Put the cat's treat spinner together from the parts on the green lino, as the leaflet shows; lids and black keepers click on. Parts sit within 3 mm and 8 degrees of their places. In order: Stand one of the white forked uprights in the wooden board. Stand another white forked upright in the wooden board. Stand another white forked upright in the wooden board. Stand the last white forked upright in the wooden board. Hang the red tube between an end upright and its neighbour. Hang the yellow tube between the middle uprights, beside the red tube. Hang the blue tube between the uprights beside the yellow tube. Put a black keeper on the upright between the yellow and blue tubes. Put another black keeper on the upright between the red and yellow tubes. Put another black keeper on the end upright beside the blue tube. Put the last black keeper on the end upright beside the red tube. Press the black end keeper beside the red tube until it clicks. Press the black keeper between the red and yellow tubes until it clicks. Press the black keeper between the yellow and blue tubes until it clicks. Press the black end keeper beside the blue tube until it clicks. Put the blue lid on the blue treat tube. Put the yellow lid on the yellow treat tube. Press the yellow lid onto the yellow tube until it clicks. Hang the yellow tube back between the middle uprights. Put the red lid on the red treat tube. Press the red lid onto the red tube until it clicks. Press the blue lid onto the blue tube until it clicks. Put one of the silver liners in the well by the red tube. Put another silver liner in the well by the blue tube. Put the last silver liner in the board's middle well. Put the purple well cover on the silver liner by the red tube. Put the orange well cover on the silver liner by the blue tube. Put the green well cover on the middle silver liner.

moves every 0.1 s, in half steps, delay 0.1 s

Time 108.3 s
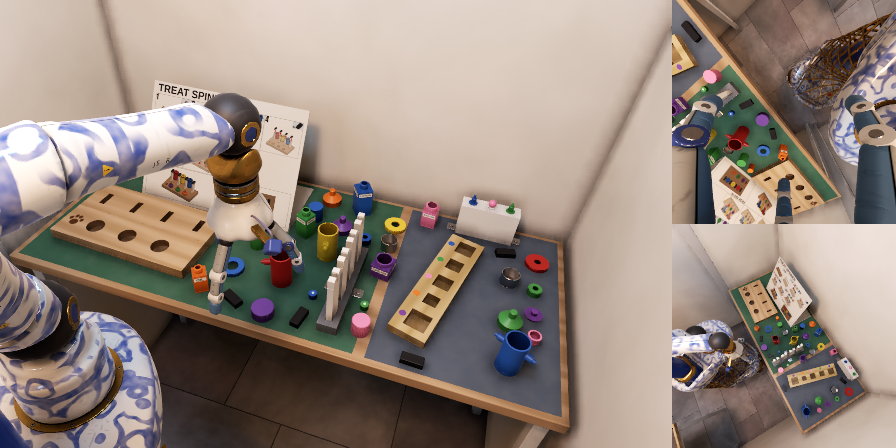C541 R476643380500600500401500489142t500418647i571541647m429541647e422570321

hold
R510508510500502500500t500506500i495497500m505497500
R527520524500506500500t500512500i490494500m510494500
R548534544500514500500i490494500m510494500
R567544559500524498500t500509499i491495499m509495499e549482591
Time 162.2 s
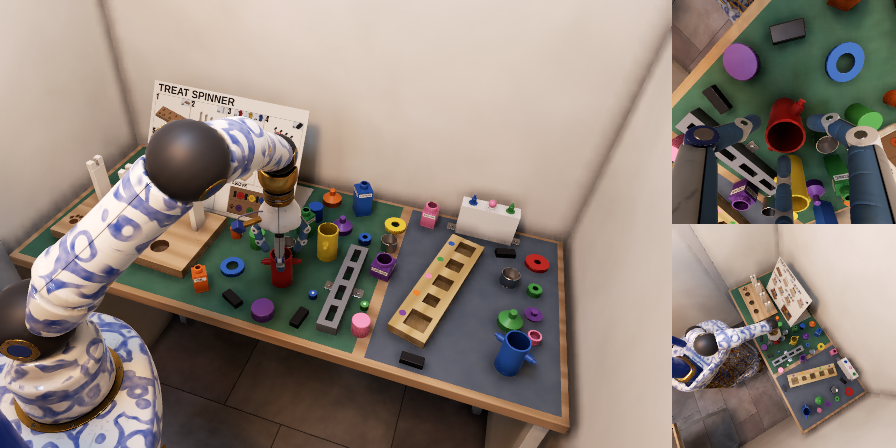C541 R484692437500600500495500600060t500462647i533519647m467519646e465586370

hold
Rt500503500i498498500m502499500
Rt500509500i493496500m507496500
Rt500511500i490494500m510494500
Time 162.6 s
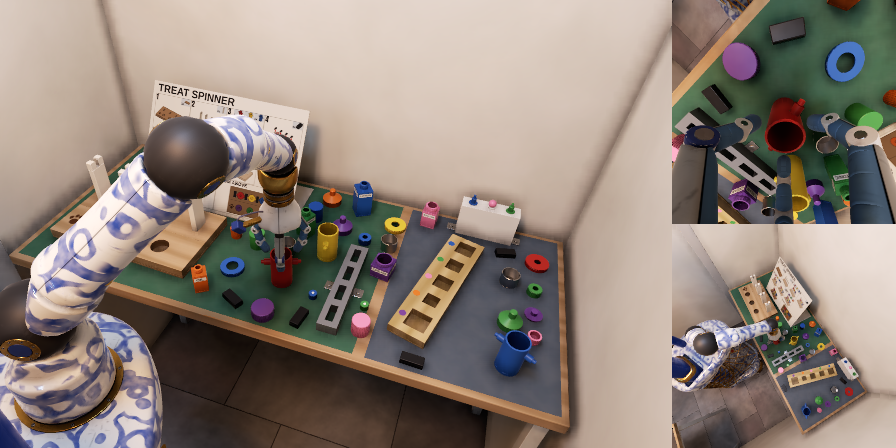C541 R484691437500600500494500600058t500463647i532518647m468519646e465586370

Rt500507498i492495498m508495498
Rt500501500i499499500m501500500
Rt500509497i490494496m510495496
Rt500519493i477487490m522488490
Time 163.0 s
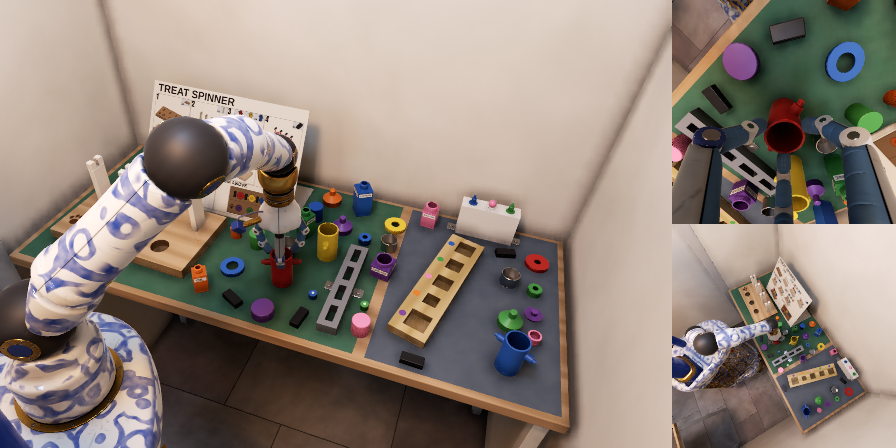C541 R484691437500600500494500600045t500470646i527515647m473515646e465586370

Rt500528487i467481480m533481481
hold
hold
R498482500
R496462503
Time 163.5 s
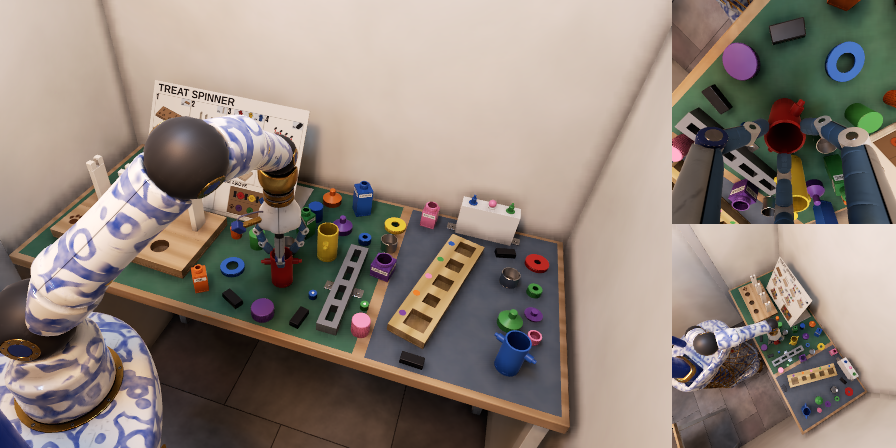C541 R484691437500600500494500600041t500473646i525515646m475515646e465586370

R487434506
R474414513502502500500
R450408525502506500500
R425414538500508500500
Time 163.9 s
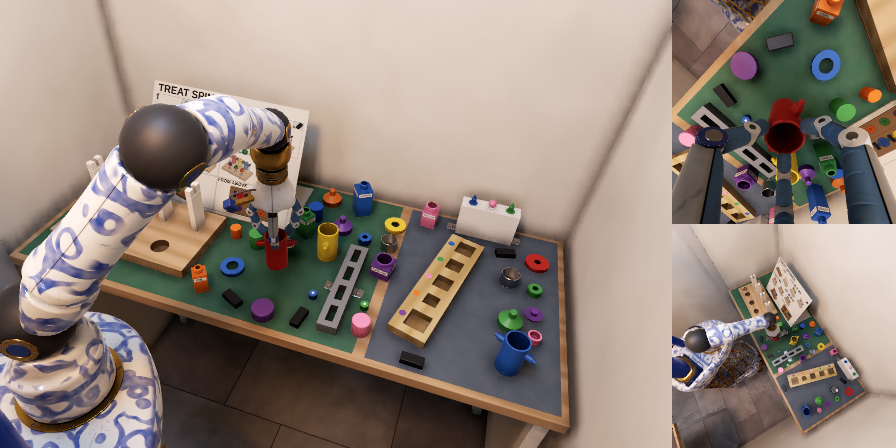C541 R479674440500600501497499600041t500473646i525515646m475515646e457579368

R409426549498508502500e445468524
R402434552500510502500e448472529
R398440553500512502500e455478530
R397442551500512502500e461484531
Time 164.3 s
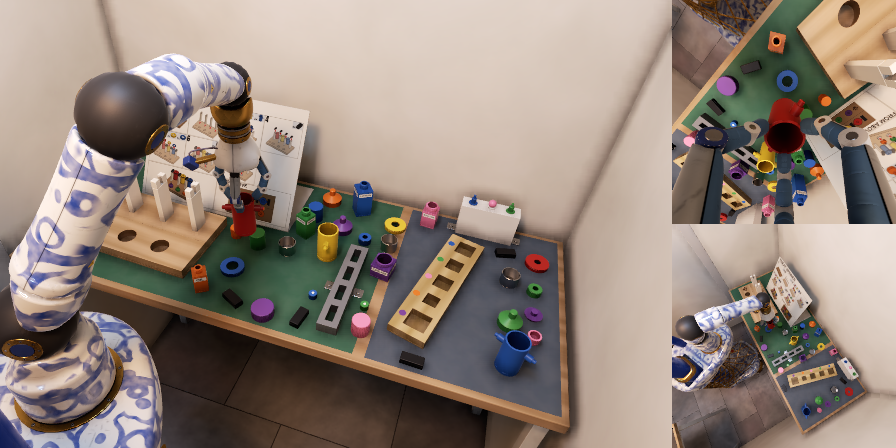C541 R462662449500600501503499600041t500473646i525515646m475515646e448574372

R396446553500512502500e464490535
R396450553500512502500e466496538
R392456556500514502500
R392462556500514500500
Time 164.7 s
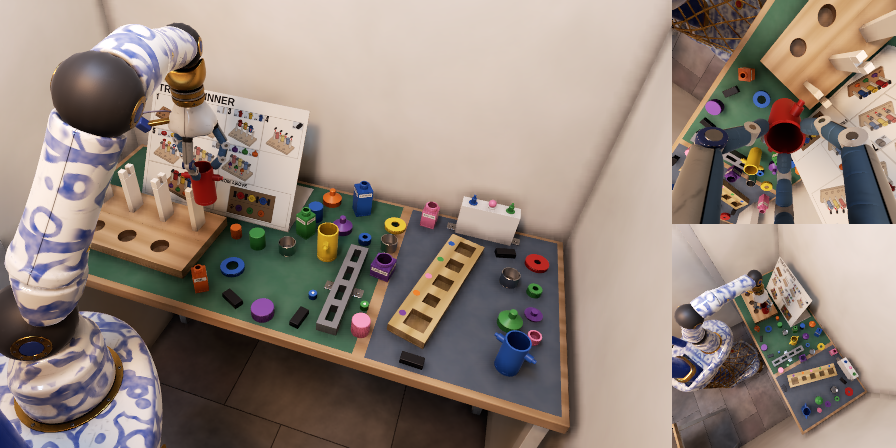C541 R441651460500600500512500599041t500473646i525515646m475515646e440571379

R390468556500514500500
R388474556500512502500
R386482557500512502500
R388488558502512502500e460524570
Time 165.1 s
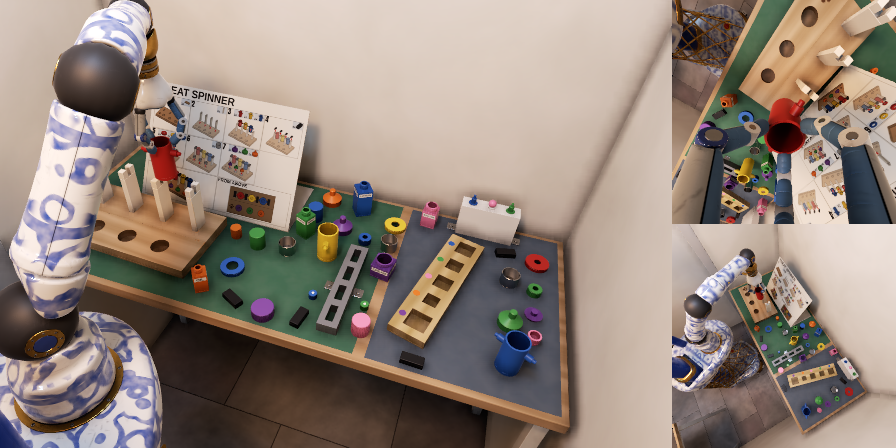C541 R418644472500600500522500598041t500473646i525515646m475515646e435574391

R386494559502512502500e463534576
R386498557502512502500e461544580
R390512556500510502500e460554584
R396530553500508502500m530481482e451558580
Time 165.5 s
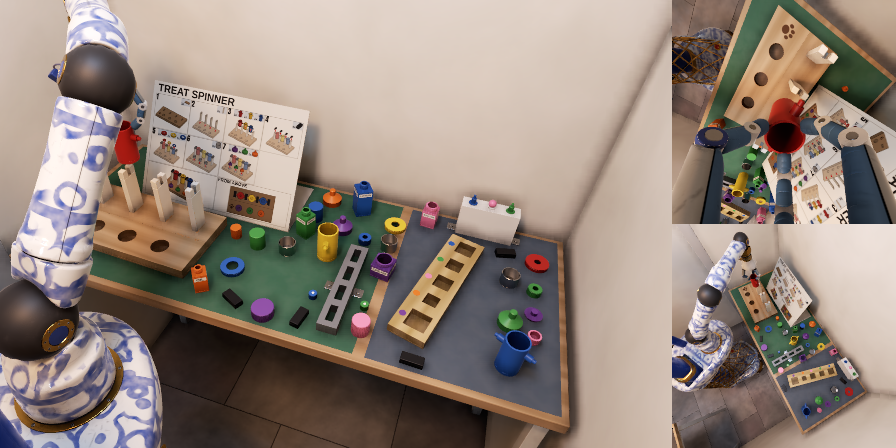C541 R395644485501600500530500595041t500473646i525515646m475515646e427581407

R418564543502506500500e467558565
R444590530502504500500e488554549
R475590517502502502500
R491574506
